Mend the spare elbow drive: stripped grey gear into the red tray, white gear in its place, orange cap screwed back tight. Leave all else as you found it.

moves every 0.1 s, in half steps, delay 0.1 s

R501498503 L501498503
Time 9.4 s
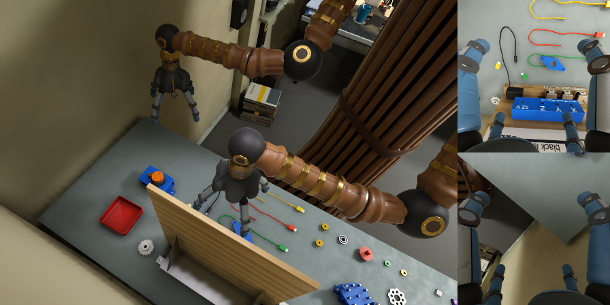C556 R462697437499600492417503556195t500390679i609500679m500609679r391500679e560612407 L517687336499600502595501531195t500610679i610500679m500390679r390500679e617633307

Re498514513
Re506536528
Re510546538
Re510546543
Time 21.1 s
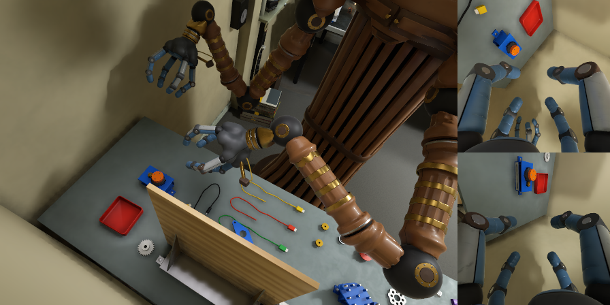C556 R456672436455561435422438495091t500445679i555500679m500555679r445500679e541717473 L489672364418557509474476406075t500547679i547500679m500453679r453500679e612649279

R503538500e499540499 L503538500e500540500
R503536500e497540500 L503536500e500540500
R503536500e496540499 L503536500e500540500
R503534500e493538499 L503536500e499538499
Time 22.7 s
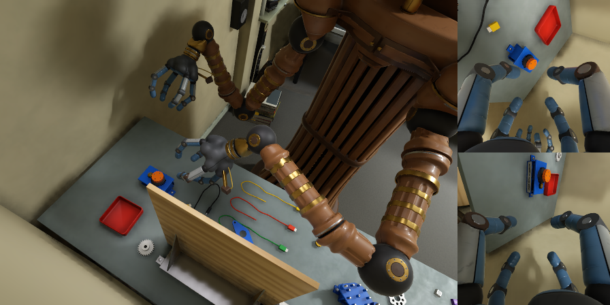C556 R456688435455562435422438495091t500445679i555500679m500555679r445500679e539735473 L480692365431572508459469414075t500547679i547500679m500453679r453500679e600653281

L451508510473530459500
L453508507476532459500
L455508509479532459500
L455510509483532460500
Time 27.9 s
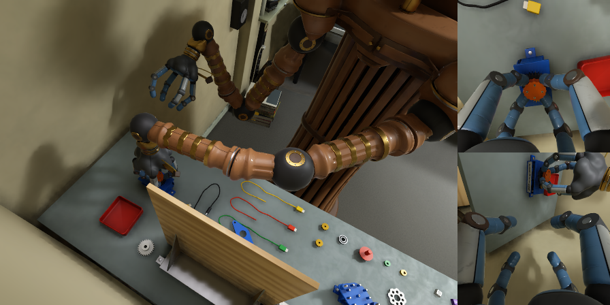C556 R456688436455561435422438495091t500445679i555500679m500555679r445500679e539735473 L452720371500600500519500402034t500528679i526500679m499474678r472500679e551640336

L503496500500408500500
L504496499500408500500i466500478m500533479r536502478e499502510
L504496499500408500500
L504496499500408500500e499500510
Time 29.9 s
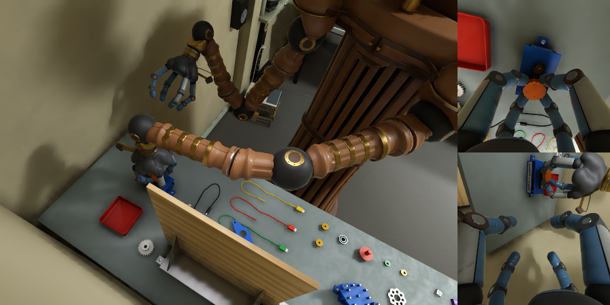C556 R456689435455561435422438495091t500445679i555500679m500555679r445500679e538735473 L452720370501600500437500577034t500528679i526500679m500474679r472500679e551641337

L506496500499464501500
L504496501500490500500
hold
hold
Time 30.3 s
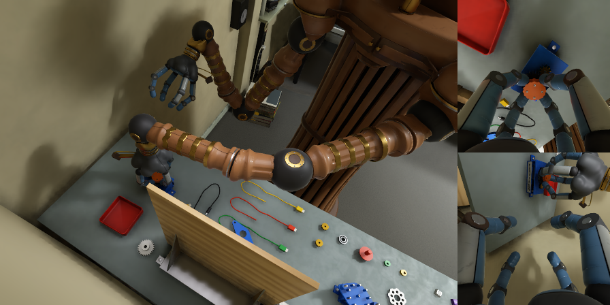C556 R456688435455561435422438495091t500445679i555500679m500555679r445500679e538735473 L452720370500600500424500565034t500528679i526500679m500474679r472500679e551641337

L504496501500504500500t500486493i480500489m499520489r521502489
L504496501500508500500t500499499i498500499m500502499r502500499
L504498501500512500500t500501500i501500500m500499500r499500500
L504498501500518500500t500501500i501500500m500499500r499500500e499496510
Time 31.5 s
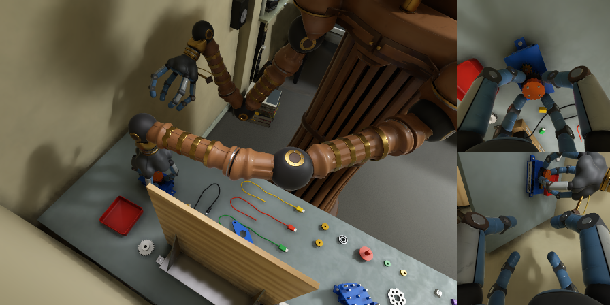C556 R456688436455561435422438495091t500445679i555500679m500555679r445500679e539735473 L452720370500600500529500596050t500535678i535500679m500465679r466500679e551641337

L503498500500592500500
L503496500500592500500
L504498499500590500500e499500507
L504498499500590500500
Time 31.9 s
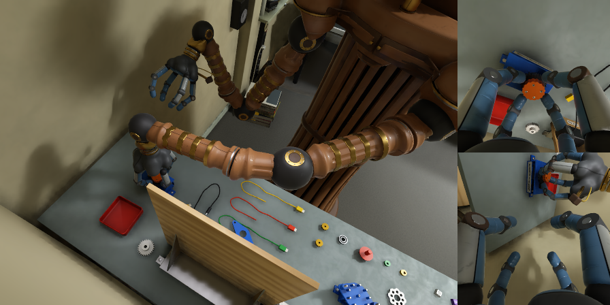C556 R456688436455561435422438495091t500445679i555500679m500555679r445500679e539735473 L452720370500600500579500561049t500534678i534500679m500466679r466500679e551641337

L503498500500592500500
L503498500500592500500e496500510
L503498500500592500500
L503496500500592500500
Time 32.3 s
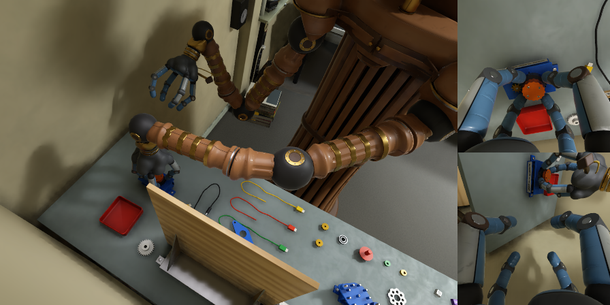C556 R456689435455561435422438495091t500445679i555500679m500555679r445500679e539735473 L452720370500600500600500494049t500534678i534500679m500466679r466500679e551640337

L504496501500592500500e496496510
L504498499500592500500
L504496499500592500500
L503500500500590500500
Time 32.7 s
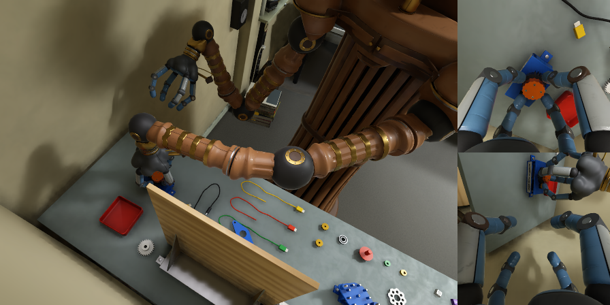C556 R456688435455561435422438495091t500445679i555500679m500555679r445500679e539735473 L452720370500600500565500424049t500534678i534500679m500466679r466500679e551640337

L503498500500590500500e500500508
L504498501500592500500
L503496500500592500500
L503500500500592500500e496500510
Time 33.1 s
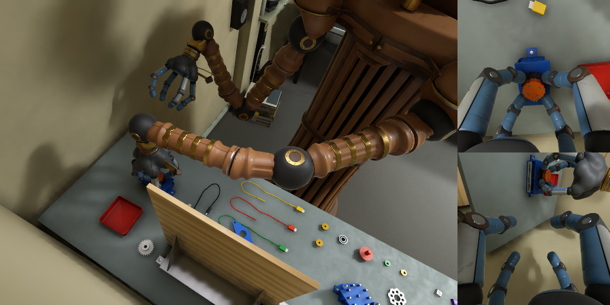C556 R456688435455561435422438495091t500445679i555500679m500555679r445500679e539735473 L452720370500600500509500400049t500534678i534500679m500466679r466500679e551640337

Re494502500 L504498499500592500500
L503496500501592501500
L503496500501592501500
L506500500500592500500
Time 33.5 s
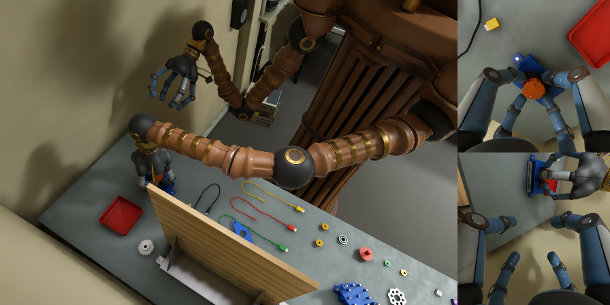C556 R456688436455561435422438495091t500445679i555500679m500555679r445500679e539735473 L452720370500600500435500424049t500534678i534500679m500466679r466500679e551640337

L503496500500592500500e500500508
L503498500500574500500
L503498500500536500500
hold
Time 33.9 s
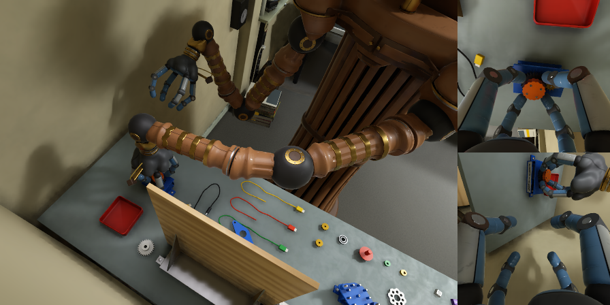C556 R456688436455561435422438495091t500445679i555500679m500555679r445500679e539735473 L452720370501600500406501467049t500534678i534500679m500466679r466500679e551640337

hold
L504496499500496503500t500499500i498500500m500501500r503500500
L504496499500492503500t500496500i495500500m500504500r505500500
L503498500500488500500r506500499
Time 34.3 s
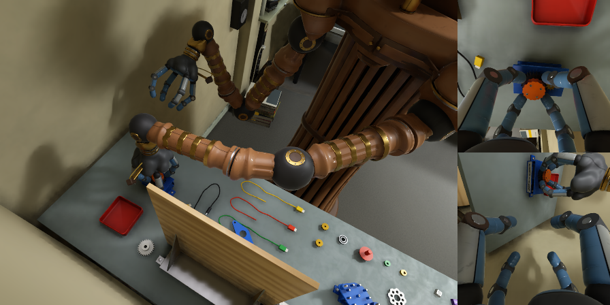C556 R456688435455561435422438495091t500445679i555500679m500555679r445500679e539735473 L452720370500600500406500465048t500534678i533500679m500466679r467500679e551640336

L503498503500482500500t500496500i495500500m500504500r506500499
L504498501500468500500t500496500i495500500m500504500r500500499
L504498499500448500500t500499500i500499500m500504500r499500500e496500510
L504498499500428500500t500501500i500499499m500501500
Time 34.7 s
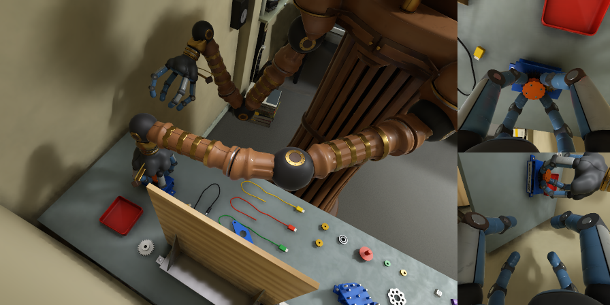C556 R456688435455561435422438495091t500445679i555500679m500555679r445500679e539735473 L452720370500600500419500441039t500530679i529500680m500471679r470500679e551639336

L503498500500414500500t500496498i492500496m500506497r509500497
L503498500500408500500t500491496i485500494m500512494r515500494e499502510
L503498500500406500500t500487494i481500491m500517491r519501491
L504498499500406500500e497500508
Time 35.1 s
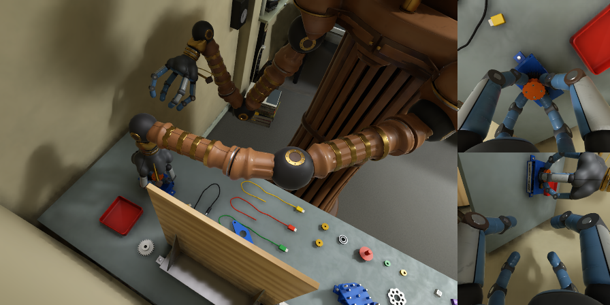C556 R456688435455561435422438495091t500445679i555500679m500555679r445500679e539735473 L452720370500600500466500406037t500528678i528501678m501472678r472499678e551640337

L504496499500406500500i482499491
L504496499500406500500
L503496500500406500500m499516493e499504510
L504496499500406500500i482498492
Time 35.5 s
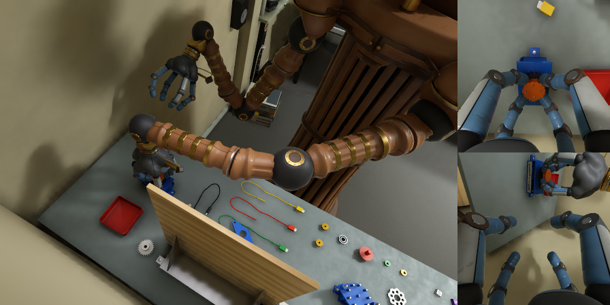C556 R456688435455561435422438495091t500445679i555500679m500555679r445500679e539735473 L452720370500600500545500411036t500528678i527501678m501472678r472499678e551640337

L504496499500406500500e497498508
L504496499500406500500
L503496500499406501500
L503496500500406500500e499502510
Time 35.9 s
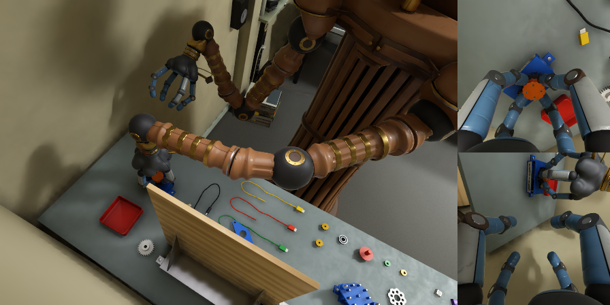C556 R456688436455561435422438495091t500445679i555500679m500555679r445500679e539735473 L452720370500600500593500464036t500528678i527500679m500472678r472499678e551640337

L504496499500406500500
L504496499500406500500
L504496499500406500500e497500508
L504496499500406500500
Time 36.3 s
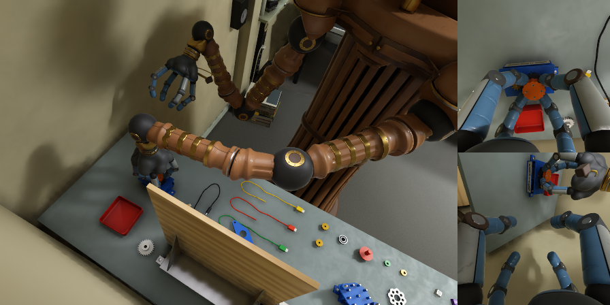C556 R456688435455561435422438495091t500445679i555500679m500555679r445500679e539735473 L452720370500600500597500526036t500528678i527500679m501472678r472499678e551640337

L504496499499406501500
L504496499499406501500e493500510
L504496499500406500500t500490495i481498490r517502492
L504496499500406500500
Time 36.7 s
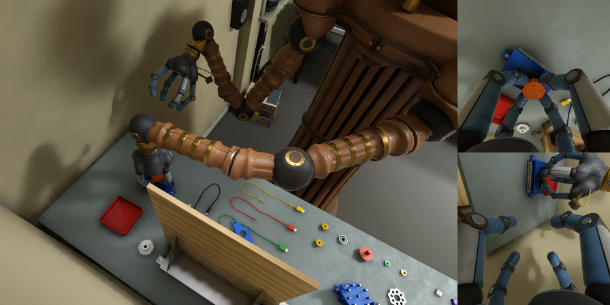C556 R456688436455561435422438495091t500445679i555500679m500555679r445500679e539735473 L452720370500600500555500584036t500528678i527500679m501472678r472499678e551640336

L504496499500406500500e493502513
L506496500500406500500
L506496500500406500500
L506496500500406500500e496500510
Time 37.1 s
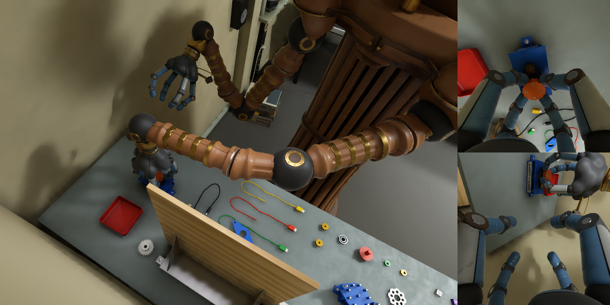C556 R456688435455561435422438495091t500445679i555500679m500555679r445500679e539735473 L452720370500600500485500599036t500528678i527500678m500473678r472499678e551640336

L504496501500406500500
L504496501500406500500
L504496501500424500500e494498511
L504496501500462500500
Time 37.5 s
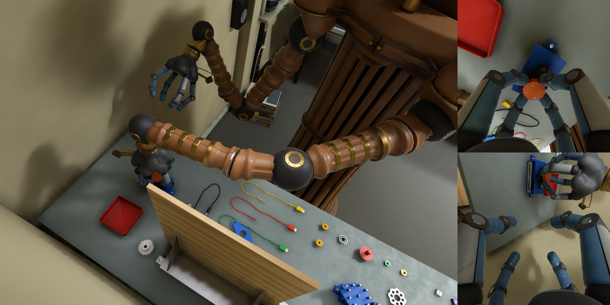C556 R456688435455561435422438495091t500445679i555500679m500555679r445500679e539735473 L452720370500600500424500566036t500528678i527500678m500473678r472500678e551641337

hold
Lt500492496i484497492m500512494r515501493
Lt500493497i486497493m500510495r513501494
L504496501500502500500t500496499i492498497m500506498r507501497
L503496500500504500500t500499500i499500500m500501500r501500500
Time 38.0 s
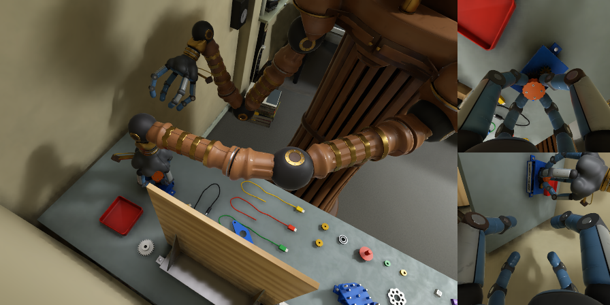C556 R456688435455561435422438495091t500445679i555500679m500555679r445500679e539735473 L452720370500600500419500558036t500528678i527500678m500472678r472499678e551640337

L503498500500508500500t500501500i500501500m500499500r499500500
L506498500500512500500t500501499i501501499r499500499
L506498500500524500500t500502499i502500499m500499499r498500499
L503498500500542500500t500502499i502500499m500498499
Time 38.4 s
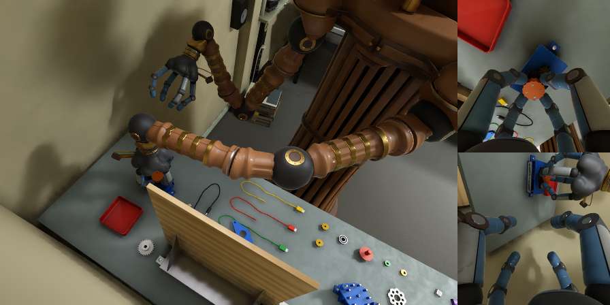C556 R456688435455561435422438495091t500445679i555500679m500555679r445500679e539735473 L452720370501600500426500567040t500531678i530500679m500470679r470500678e551640337

L503498500501560501500t500505500i506500500m500495500r495500500
L503498500501578501500t500505501m500495501
L504498499500588500500t500503501r496500501e496496510
L503498500500592500500i501500500
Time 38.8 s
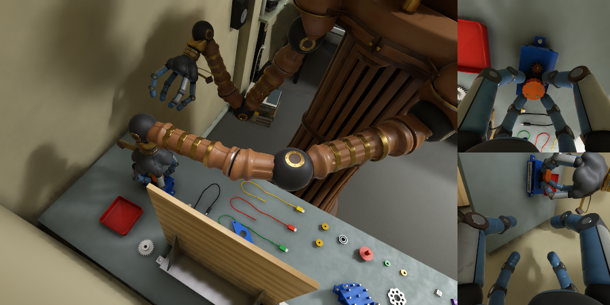C556 R456688435455561435422438495091t500445679i555500679m500555679r445500679e539735473 L452720370501600500473500596050t500536679i535500679m500466679r465500678e551640337

L501496499500592500500m500499500
L504498499500592500500
L504498499500592500500e497496508
L503498500500592500500
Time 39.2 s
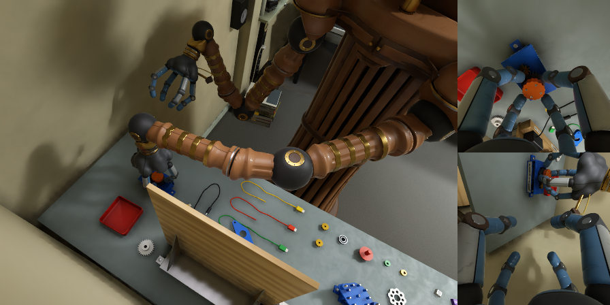C556 R456688436455561435422438495091t500445679i555500679m500555679r445500679e539735473 L452720370500600500535500594051t500536679i536500679m500465679r464500679e551641337

L503496500500594500500
L504498501500594500500
L504498499500592500500e499498507
L504498499500592500500
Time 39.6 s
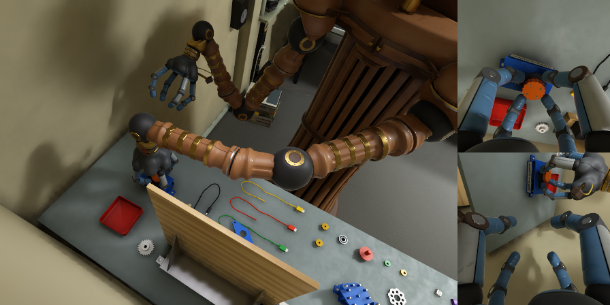C556 R456688435455561435422438495091t500445679i555500679m500555679r445500679e539735473 L452720370500600500592500539051t500536679i536500679m500465679r464500679e551640337

L503496500500592500500
L504498501500592500500e496502510
L503498500500592500500
L503498500500592500500
